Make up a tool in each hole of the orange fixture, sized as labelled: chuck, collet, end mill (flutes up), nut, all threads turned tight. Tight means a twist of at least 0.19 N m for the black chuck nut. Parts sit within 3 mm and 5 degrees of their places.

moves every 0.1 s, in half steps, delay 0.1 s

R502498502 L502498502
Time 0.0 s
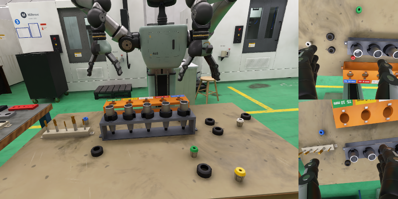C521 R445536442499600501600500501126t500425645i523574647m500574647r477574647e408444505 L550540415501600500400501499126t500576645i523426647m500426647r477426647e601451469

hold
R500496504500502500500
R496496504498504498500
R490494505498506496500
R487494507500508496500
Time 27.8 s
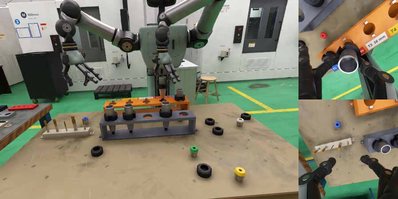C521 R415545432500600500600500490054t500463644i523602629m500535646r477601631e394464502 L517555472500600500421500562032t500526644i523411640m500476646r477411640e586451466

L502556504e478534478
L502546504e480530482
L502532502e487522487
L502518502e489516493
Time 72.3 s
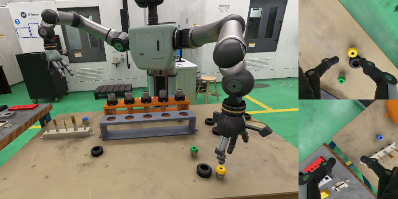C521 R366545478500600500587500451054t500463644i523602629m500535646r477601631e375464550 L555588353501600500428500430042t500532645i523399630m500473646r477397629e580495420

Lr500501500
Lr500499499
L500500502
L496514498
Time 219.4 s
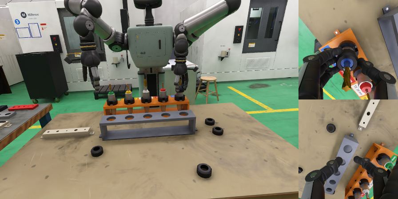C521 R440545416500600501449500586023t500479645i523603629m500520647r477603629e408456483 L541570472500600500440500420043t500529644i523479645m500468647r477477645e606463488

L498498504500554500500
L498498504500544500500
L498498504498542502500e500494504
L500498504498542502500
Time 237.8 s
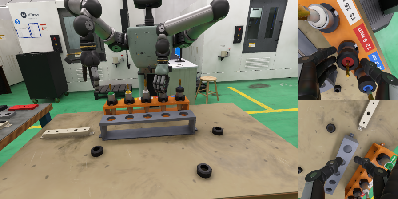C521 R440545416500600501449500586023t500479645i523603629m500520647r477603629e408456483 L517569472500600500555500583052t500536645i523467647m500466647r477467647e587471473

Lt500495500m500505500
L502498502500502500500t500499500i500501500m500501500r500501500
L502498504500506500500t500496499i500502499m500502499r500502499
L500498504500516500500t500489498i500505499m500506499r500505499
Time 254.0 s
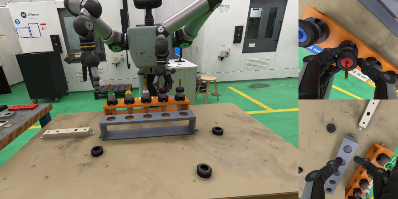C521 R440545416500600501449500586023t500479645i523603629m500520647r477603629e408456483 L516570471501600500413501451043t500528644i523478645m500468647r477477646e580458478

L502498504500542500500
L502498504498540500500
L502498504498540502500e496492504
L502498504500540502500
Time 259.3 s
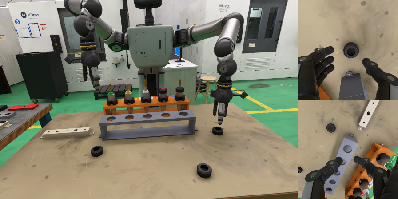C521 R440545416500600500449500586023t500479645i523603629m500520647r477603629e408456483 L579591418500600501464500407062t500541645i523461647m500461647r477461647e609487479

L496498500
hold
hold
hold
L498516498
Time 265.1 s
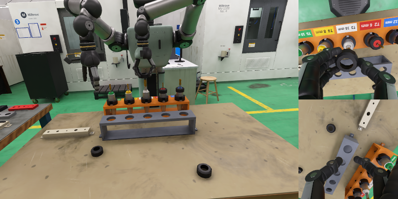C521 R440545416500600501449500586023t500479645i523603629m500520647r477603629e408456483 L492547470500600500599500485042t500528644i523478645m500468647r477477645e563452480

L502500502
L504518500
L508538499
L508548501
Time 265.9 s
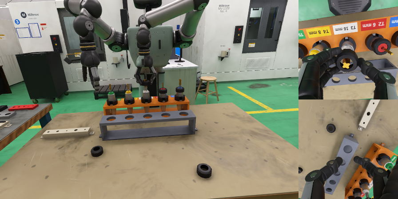C521 R440546416500600501449500586023t500479645i523603629m500520647r477603629e408456483 L493558470500600500599500485042t500528644i523478645m500468647r477477645e563458476

hold
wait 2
L504498502
hold
L504498502
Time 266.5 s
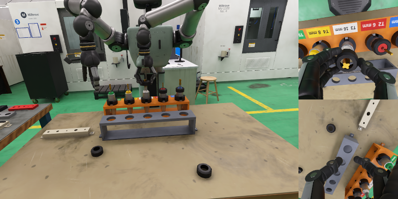C521 R440545416500600501449500586023t500479645i523603629m500520647r477603629e408456483 L493558470500600500599500485042t500528644i523478645m500468647r477477645e564458476

hold
hold
hold
L500516504
L498534504498500500500e487516489
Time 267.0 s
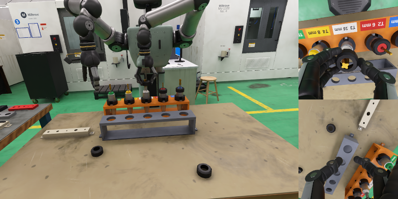C521 R440545416500600501449500586023t500479645i523603629m500520647r477603629e408456483 L493558470500600500599500485042t500528644i523478645m500468647r477477645e564458476

L498540504e485518489
L500536502
L502526502
L502516502
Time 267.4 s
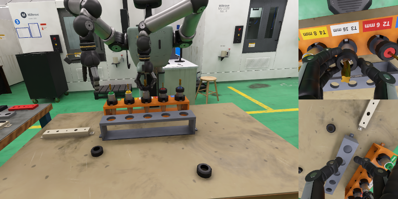C521 R440546416500600501449500586023t500479645i523603629m500520647r477603629e408456483 L493566470500600500599500485042t500528644i523478645m500468647r477477645e561462473

L502512504
L502512504
hold
hold
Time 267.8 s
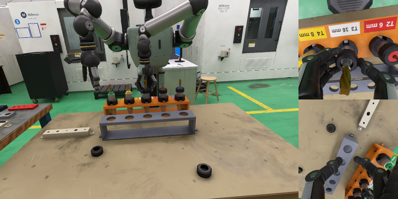C521 R440545416500600501449500586023t500479645i523603629m500520647r477603629e408456483 L493570470500600500599500485042t500528644i523478645m500468647r477477645e561464472

L502498502
hold
L502498502500506498500
L500500500500546500500
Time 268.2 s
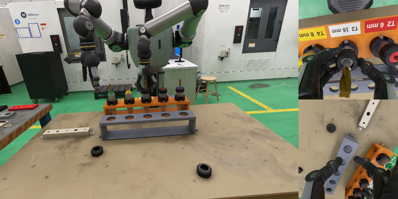C521 R440545416500600501449500586023t500479645i523603629m500520647r477603629e408456483 L492570470499600500599501485042t500528644i523478645m500468647r477477645e561464472

L500502500498590500500e489482509
L500502500498608500500
L498500500498612498500
L498500502498612500500e482476516
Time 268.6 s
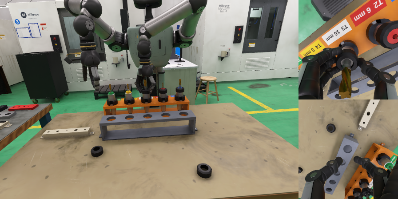C521 R440545416500600501449500586023t500479645i523603629m500520647r477603629e408456483 L492570470499600500576501435042t500528644i523478645m500468647r477478645e559461474

L496500502498614500500
L496500502498612500500
L496500504498612500500e480478516
L496500504498612500500
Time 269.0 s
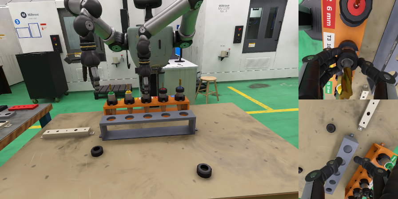C521 R440545416500600501449500586023t500479645i523603629m500520647r477603629e408456483 L492570470500600500501500400042t500529644i523478645m500469646r477478645e556456477

L496500504498612500500
L497500506498612502500e480478518
L497500506498614502500
L499500506498612500500
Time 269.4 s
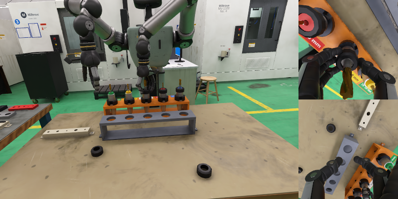C521 R440545416500600501449500586023t500479645i523603629m500520647r477603629e408456483 L492570470500600501425501434042t500529644i523478645m500469646r477478645e552450481

L499500508498614500500e478480522
L499500508500612502500e478480524
L501500508500612502500e480482522
L501500508498614502500e482484518
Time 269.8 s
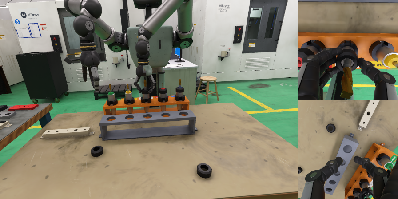C521 R440546416500600501449500586023t500479645i523603629m500520647r477603629e408456483 L492570471501600500401501511042t500528644i523478645m500468646r477478645e547445486

L501500506500612502500e496496502
L503500506500612502500
L503500506500612502500e506504495
L503500506500614500500
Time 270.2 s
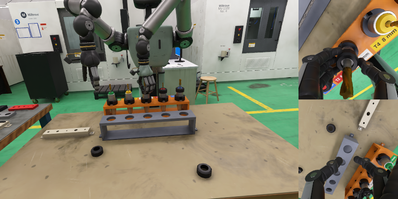C521 R440545416500600501449500586023t500479645i523603629m500520647r477603629e408456483 L492570471501600500443501582042t500528644i523478645m500468646r477478645e544443490

L502500504500604500500
L500500504500564502500
L500498504500524502500
hold
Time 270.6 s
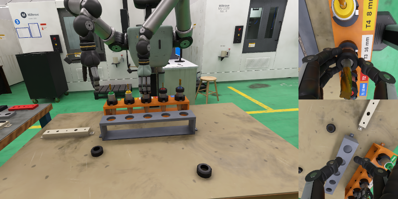C521 R440545416500600501449500586023t500479645i523603629m500520647r477603629e408456483 L492570471501600499510501600042t500528644i523478645m500468646r477478645e543441491

hold
L500498504502498500500t500484496i500505499m500517496r500507498
L500496502t500494499i500502500m500506499r500502500
Lt500501500i500499500m500499500r500499500
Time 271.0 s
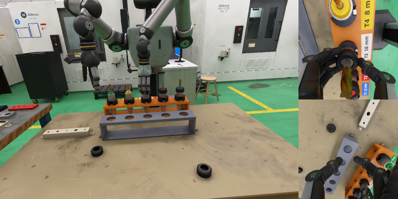C521 R440545416500600501449500586023t500479645i523603629m500520647r477603629e408456483 L492570471501600500512500599043t500529645i523478645m500468647r477478645e543441491

L498494502500496500500
L498492500i500499500r500499500
Lt500500499i500499500m500499500
L502496500500494500500t500502500i500497500m500497500r500498500
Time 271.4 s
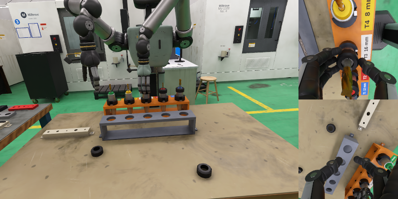C521 R440545416500600501449500586023t500479645i523603629m500520647r477603629e408456483 L492569471501600500510500599047t500531645i523477645m500467647r477475646e543441492

L502498500500480500500t500507500i500490501m500494500r500491500
L502498502500444500500t500510500i500488501m500493500r500487500
L502498502500408500500t500507500i500490501m500496500r500490501
L502500502500392502500t500503500i500494501m500499500
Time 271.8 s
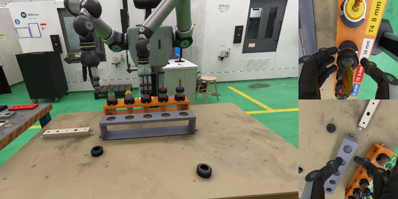C521 R440545416500600501449500586023t500479645i523603629m500520647r477603629e408456483 L492569471501600500480500598059t500538645i523467646m500461647r477466646e545442490

L502500502500388502500m500501500e522522476
L504500502502386500500i500498500m500502500
L502498504502386500500
L502498504500388500500
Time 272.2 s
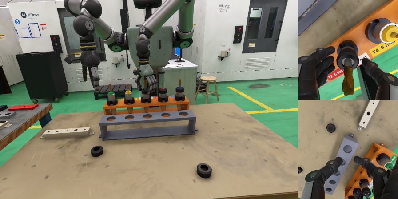C521 R440545416500600501449500586023t500479645i523603629m500520647r477603629e408456483 L492569471500600501413500549060t500539645i523463647m500461647r477463647e550447485

L504500502500390498500e512522481
L502500502502388500500
L500498502500388500500
L502500502500388500500e512524483
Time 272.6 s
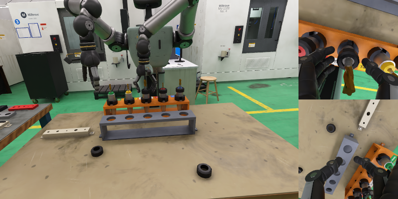C521 R440545416500600501449500586023t500479645i523603629m500520647r477603629e408456483 L492569471500600501405500467060t500539645i523463647m500462647r477463647e554452480

L502500504502390500500
L502498504502388500500
L502498502500388500500e511524485
L502500502500386500500
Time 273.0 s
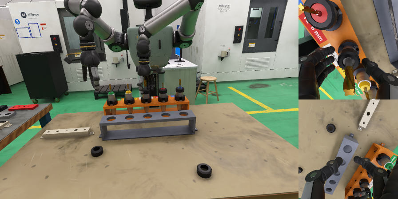C521 R440545416500600501449500586023t500479645i523603629m500520647r477603629e408456483 L492569471499600501462500408060t500539645i523463647m500462647r477463647e558457476

L502500504500388500500
L502500502500390500500e507524485
L502498502502388500500
L502498502502386500500
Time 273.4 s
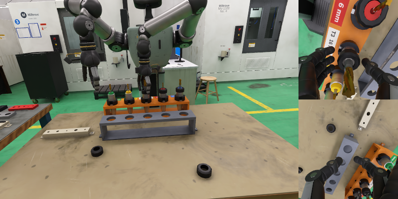C521 R440545416500600501449500586023t500479645i523603629m500520647r477603629e408456483 L492569471499600500543500410060t500539645i523463647m500462647r477463647e560463473

L502500502500386500500e505524489
L502500502500388498500
L502498504500388500500
L502500502500390500500e505524489
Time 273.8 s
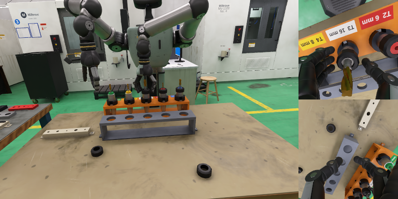C521 R440545416500600501449500586023t500479645i523603629m500520647r477603629e408456483 L492569471500600500597500474060t500539645i523463647m500462647r477463647e561468470

L502500502500388500500e501512494
L502498502500390500500e496498500
L500498504500396500500e498500500
L500498504500436500500
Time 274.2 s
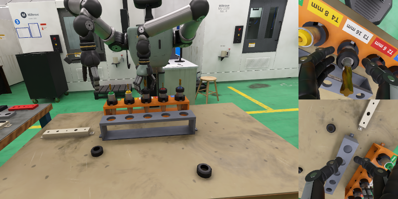C521 R440545416500600501449500586023t500479645i523603629m500520647r477603629e408456483 L492569470500600499589500546060t500539645i523463647m500462647r477463647e561470469

L502498502500476500500
hold
L502500502
hold
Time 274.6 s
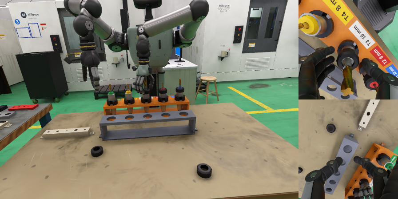C521 R440545416500600501449500586023t500479645i523603629m500520647r477603629e408456483 L492569470501600499572500570060t500539645i523463647m500462647r477463647e561471469

hold
hold
L500498504
hold
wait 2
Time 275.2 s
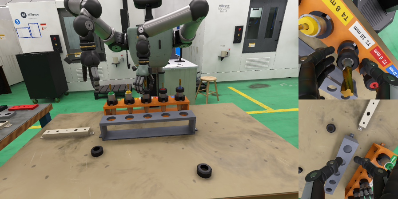C521 R440545416500600501449500586023t500479645i523603629m500520647r477603629e408456483 L492569471501600499572500570060t500539645i523463647m500462647r477463647e561471469

Lt500497500i500503500m500504500r500504500
Lt500495500i500505500m500505500r500505500
Lt500495500i500505500m500505500r500505500
L502498502500502502500t500495500i500505500m500505500r500505500
Lt500495500i500505500m500505500r500505500
L502500502500502500500t500495500i500504500m500501500
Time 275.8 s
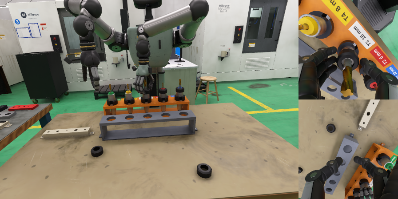C521 R440545416500600501449500586023t500479645i523603629m500520647r477603629e408456483 L492569471500600499572500569050t500535645i523468647m500467647r477468647e561471469

L502500504500504500500t500496499i500501499m500502499r500502499
L502498504500516500500t500489498i500504499m500507499r500505499
L502498502500554500500t500483495i500507498m500512498r500508498
L502498502500592500500t500485496i500506499m500511498r500506499e495480509
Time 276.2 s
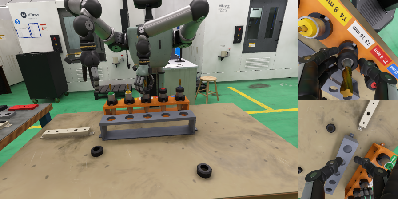C521 R440545416500600501449500586023t500479645i523603629m500520647r477603629e408456483 L492569471500600500576500565046t500531645i523471646m500467647r477472646e561471469

L500498502500608500500i500506500m500513498r500506499
L498498502498610500500t500490498i500502501m500510499r500503500e493476511
L498498502498612502500t500492498i500500501m500509499r500501500
L498498502500612500500t500494499i500498500m500507499r500499500e493476511
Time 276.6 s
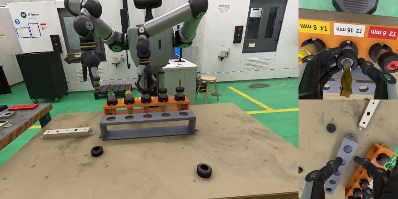C521 R440545416500600501449500586023t500479645i523603629m500520647r477603629e408456483 L492569471500600499600500495043t500530644i523477646m500468647r477476646e560466471

L498498504500612500500t500495499i500497500m500506499
L498498504500612500500t500497499m500505499r500498500e489476513
L498498504500614500500
L498498504500612500500t500495499
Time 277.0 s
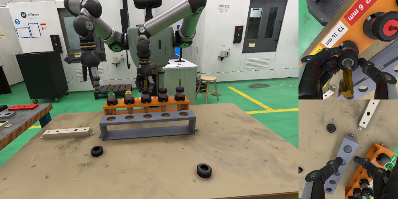C521 R440545416500600501449500586023t500479645i523603629m500520647r477603629e408456483 L492569471500600500562500421045t500531645i523475646m500469647r477475646e559461474

L498498504500612502500t500492499i500501500m500505499r500501500e489476515
L500498504500612502500t500490498m500505499r500502500
L500498504498614500500i500502500m500506499
L500498504498612500500i500501500e484476518
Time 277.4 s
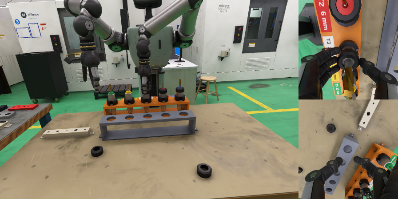C521 R440545416500600501449500586023t500479645i523603629m500520647r477603629e408456483 L492570471500600501482500402044t500532645i523475646m500470647r477475646e556455477

L501498506500614500500t500492499m500505499
L501498506500612500500t500494499i500499500r500499500
L500498504500612502500t500495499m500505499e482478520
L500498504500612502500t500496499i500498500m500505499
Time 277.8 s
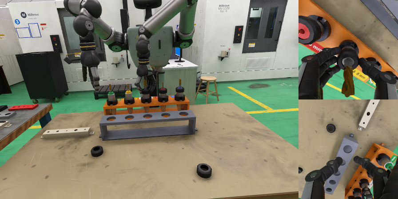C521 R440545416500600501449500586023t500479645i523603629m500520647r477603629e408456483 L492570470500600500414501449044t500531645i523476646m500469647r477476646e552450481

L502498504498612500500m500505499r500499500
L502498504498614500500
L500498502498614500500m500506499e478480522
L500498502498614500500t500496499i500501500m500507499
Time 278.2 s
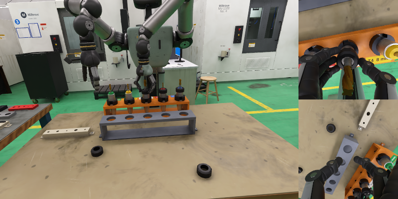C521 R440545416500600501449500586023t500479645i523603629m500520647r477603629e408456483 L492570471501600500405501530045t500531645i523474646m500468647r477475646e548446486

L500496502500612500500t500495499r500501500e489492511
L500498500500610502500m500508499
L500498500500612502500
L500498502498604500500t500496499m500507499
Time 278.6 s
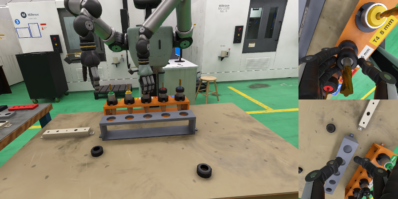C521 R440545416500600501449500586023t500479645i523603629m500520647r477603629e408456483 L492570471501600500451500587045t500530645i523474646m500467647r477475646e545443490

L498498502498564500500m500506499
L500498502500524500500t500496499
hold
Li500499500
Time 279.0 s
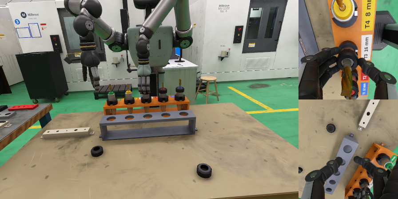C521 R440545416500600501449500586023t500479645i523603629m500520647r477603629e408456483 L492570471501600500510500600045t500530645i523474646m500468647r477475646e542441493

L500498502t500497500m500505499
Lt500499500i500499500m500502500
Lt500501500m500499500r500499500
L500498502500494500500
L502498502500482500500t500501500i500499500m500499500r500498500
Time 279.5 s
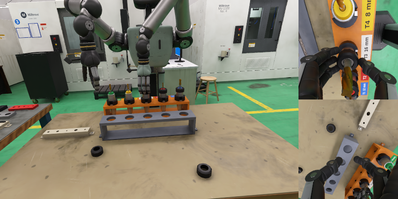C521 R440545416500600501449500586023t500479645i523603629m500520647r477603629e408456483 L492570471501600500509500600046t500531645i523474646m500467647r477475646e542441493

L502500502500446500500t500501500i500498500m500499500
L504500502500408500500t500503500i500497500m500497500r500497500
L504500502500390500500t500507500i500491500m500494500r500491500
L502498502500388502500i500491500m500494499r500490500e521520474
